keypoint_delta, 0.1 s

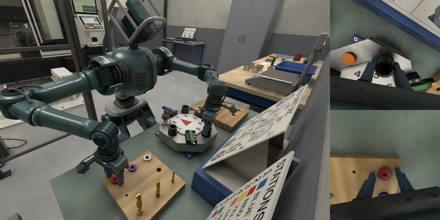R -162 504 344, 0 100 0, -86 0 51, 47. L 218 440 564, 0 100 1, -51 1 -86, 40. Base. Camera 1350, 2 51 86, 100 -4 0

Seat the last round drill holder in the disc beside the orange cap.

R500500500466500521535500480 L500501500493500489507500511 B500500500
